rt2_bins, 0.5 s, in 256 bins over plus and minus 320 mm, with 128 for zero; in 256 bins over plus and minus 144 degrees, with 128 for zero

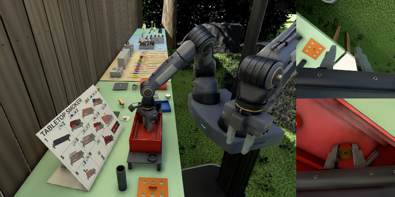R 445 -32 72, 1 0 -100, 34 -94 0, 27. L 273 391 296, 0 0 -100, -34 94 0, 38. Base. Camera 617 729 675, -20 -85 -48, -97 23 -1

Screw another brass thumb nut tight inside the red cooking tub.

0 128 128 128 128 128 128 167 128 128 128 128 128 128 166 128 128 128
